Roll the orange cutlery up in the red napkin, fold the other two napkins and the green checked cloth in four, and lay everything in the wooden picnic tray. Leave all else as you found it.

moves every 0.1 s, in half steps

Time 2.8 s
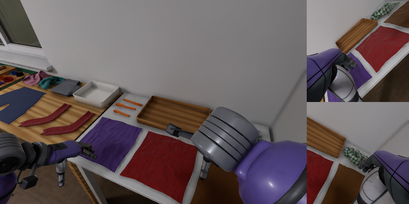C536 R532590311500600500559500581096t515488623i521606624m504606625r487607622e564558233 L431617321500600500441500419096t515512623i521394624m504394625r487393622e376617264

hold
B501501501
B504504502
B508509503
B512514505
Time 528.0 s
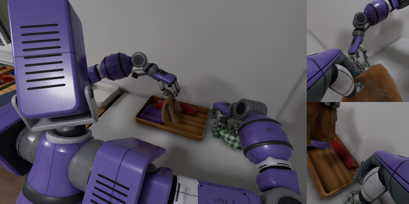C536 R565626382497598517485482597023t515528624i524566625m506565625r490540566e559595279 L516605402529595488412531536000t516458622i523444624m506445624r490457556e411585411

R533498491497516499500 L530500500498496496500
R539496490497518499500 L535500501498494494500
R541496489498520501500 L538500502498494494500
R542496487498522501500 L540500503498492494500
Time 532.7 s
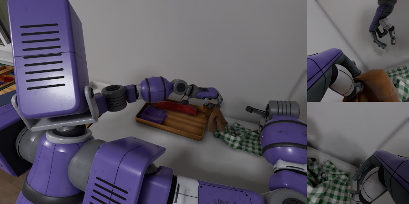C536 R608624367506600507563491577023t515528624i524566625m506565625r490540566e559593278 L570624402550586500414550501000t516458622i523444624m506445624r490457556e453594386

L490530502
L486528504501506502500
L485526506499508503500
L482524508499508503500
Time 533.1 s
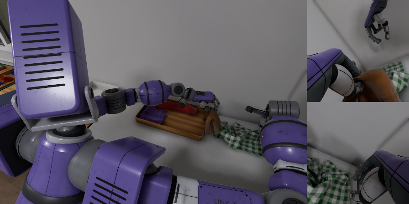C536 R608624367506600507563491577023t515528624i524566625m506565625r490540566e559593278 L567630402549587497413549505000t516458622i523444624m506445624r490457556e452598386

L480522509501508502500e484508513
L476520510501510502500e485504515
L478520509499510503500e486506508
L476520510499510503500
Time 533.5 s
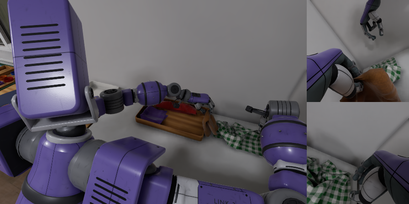C536 R608624367506600507563491577023t515528624i524566625m506565625r490540566e559593278 L562635404548588494413548510000t516458622i523444624m506445624r490457556e449600389

L475520508501510502500
L475520508501510502500
L478518509499510503500e491504504
L478518509499510503500
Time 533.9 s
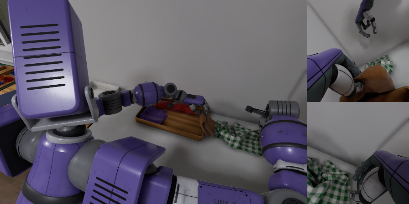C536 R608624367506600507563491577023t515528624i524566625m506565625r490540566e559593278 L557639406546588491413547517000t516458622i523444624m506445624r490457556e446602391

L476518510501510502500
L475520508502510504500
L476518510502510504500
L476518510499510503500e495498504
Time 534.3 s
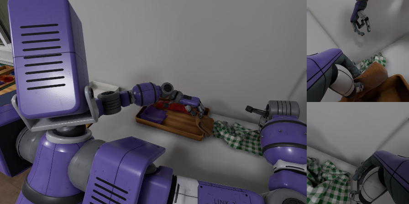C536 R608624367506600507563491577023t515528624i524566625m506565625r490540566e559593278 L552643408543589488414545524000t516458622i523444624m506445624r490457556e445604392

L476518510499510503500e496498502
L476516510502510504500
L475518508502510504500
L476518510502508504500
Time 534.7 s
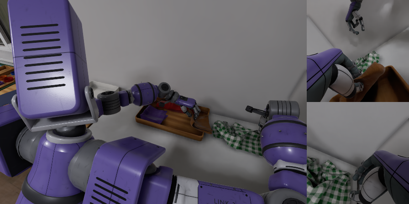C536 R608624367506600507563491577023t515528624i524566625m506565625r490540566e559593278 L546647410541590485415543530000t516458622i523444624m506445624r490457556e444604392

L476516510502506504500
L476514510502506504500
L475512508
L476512510499504503500
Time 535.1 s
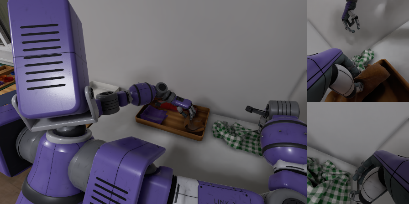C536 R608624367506600507563491577023t515528624i524566625m506565625r490540566e559593278 L541650412538591485416541534000t516458622i523444624m506445624r490457556e441606394

L476512510
L479510507501502502500
L478510509502502504500
L478510509502504504500
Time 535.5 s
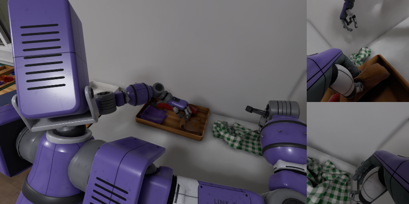C536 R608624367506600507563491577023t515528624i524566625m506565625r490540566e559593278 L537652414537592484416540536000t516458622i523444624m506445624r490457556e438607396

L478510509
L482508508501502502500
L485506506501502502500
L491506504
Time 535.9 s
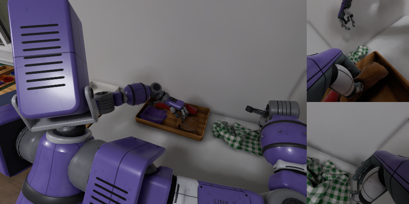C536 R608624367506600507563491577023t515528624i524566625m506565625r490540566e559593278 L532654416534593484416538538000t516458622i523444624m506445624r490457556e435608397

L494504502
L496502502
hold
hold
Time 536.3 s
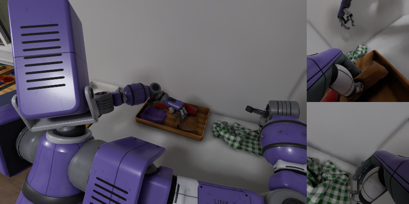C536 R608624367506600507563491577023t515528624i524566625m506565625r490540566e559593278 L531655416534593484416538538000t516458622i523444624m506445624r490457556e434608398

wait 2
L500502500501500502500
hold
L498504501502500504500
L497506503502500504500
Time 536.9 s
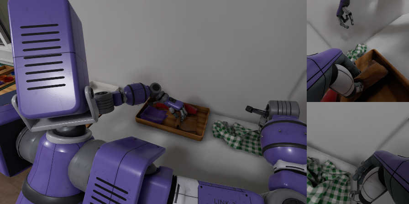C536 R608624367506600507563491577023t515528624i524566625m506565625r490540566e559593278 L531656416532593485415536539000t516458622i523444624m506445624r490457556e435608398

L497508503502500504500
L497508503502500506500
L496508502
L498508501502500504500
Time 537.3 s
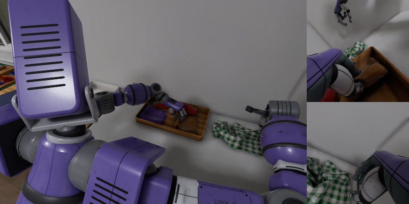C536 R608624367506600507563491577023t515528624i524566625m506565625r490540566e559593278 L530657417530594486414533539000t516458622i523444624m506445624r490457556e436608397

L499508503502500504500
hold
L500502500
hold
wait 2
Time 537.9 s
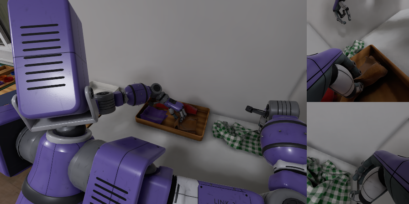C536 R608624367506600507563491577023t515528624i524566625m506565625r490540566e559593278 L530658417528595487414531539000t516458622i523444624m506445624r490457556e437608396

L498500501501500502500t501493498i500504499m500503499r500501500
Lt500508501i501492501m500491501r500502504
L496500502502500504500t499524502i501479501m501478501r500503507
L494500502502500504500t499530502i500476501m500478501r500501505
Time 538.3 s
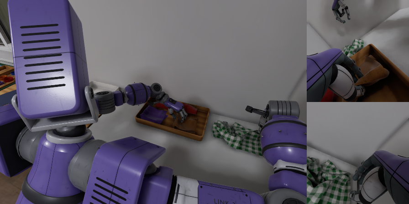C536 R608624367506600507563491577023t515528624i524566625m506565625r490540566e559593278 L529658418526596488413529539027t515472624i524430626m506430625r490459561e437607397

L494498502503500503500i500483500m500483500r500501506
L496498502504500505500
L494500502502500506500m500496500
L496500502
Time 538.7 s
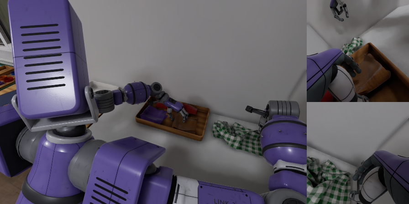C536 R608624367506600507563491577023t515528624i524566625m506565625r490540566e559593278 L528658418523597489412526540055t515488624i524418625m506419625r490460566e436606398

L494500502502500504500
L494500502502500506500
L494500502502500506500
L496500502502500504500e501488502
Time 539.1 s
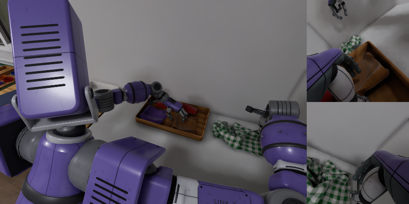C536 R608624367506600507563491577023t515528624i524566625m506565625r490540566e559593278 L527658419520597491411523540055t515488624i524418625m506418625r490460566e435605398

L494500502502500504500e500488504
L495498504502500504500
L496500502502500504500
L496500502502500506500
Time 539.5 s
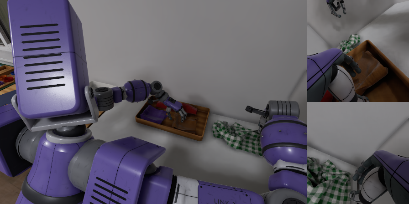C536 R608624367506600507563491577023t515528624i524566625m506565625r490540566e559593278 L526658419517598492411519541055t515488624i524418625m506418625r490460566e435603399

L494500502
L494498502502500504500
L494500502502500504500
L496500502502500504500
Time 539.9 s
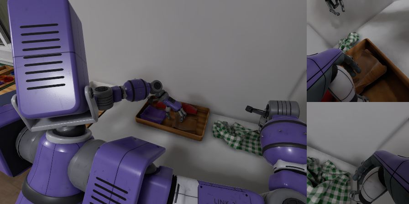C536 R608624367506600507563491577023t515528624i524566625m506565625r490540566e559593278 L524658420514599493410516541055t515488624i524418625m506418625r490460566e435602399

L496500502502500504500
L498500501502500504500
hold
hold
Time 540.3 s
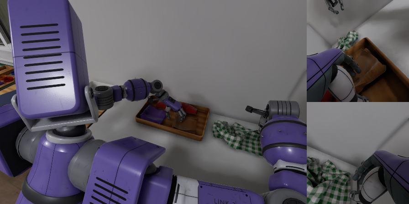C536 R608624367506600507563491577023t515528624i524566625m506565625r490540566e559593278 L524658420513599494410514541055t515488624i524418625m506418625r490460566e435602399

L498500501
L498498501
L496498502
L494496502501500502500
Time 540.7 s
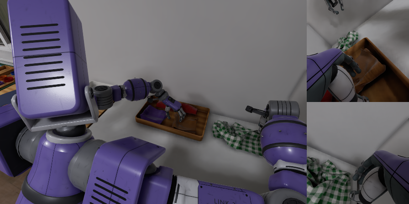C536 R608624367506600507563491577023t515528624i524566625m506565625r490540566e559593278 L523658420512599494410514541055t515488624i524418625m506418625r490460566e435602399

L491496504
L489494505501500502500
L489492505502500504500
L491490504
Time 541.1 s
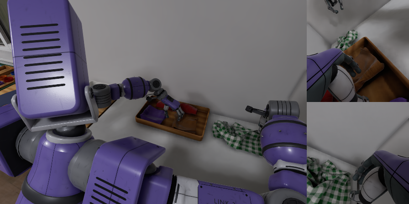C536 R608624367506600507563491577023t515528624i524566625m506565625r490540566e559593278 L521656421510599495410511541055t515488624i524418625m506418625r490460566e433601401

L491486504501500502500
L491482504501498502500
L493478503
L494474502501498502500
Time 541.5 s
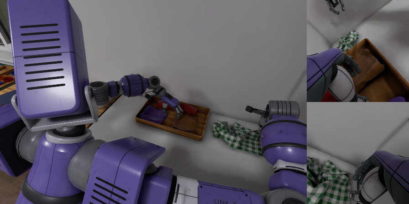C536 R608624367506600507563491577023t515528624i524566625m506565625r490540566e559593278 L519652422509599496409510540055t515488624i524418625m506418625r490460566e430598403

L493470503501498502500
L492468501501496502500
L488468498500494500500
L484466498500490500500e467472518
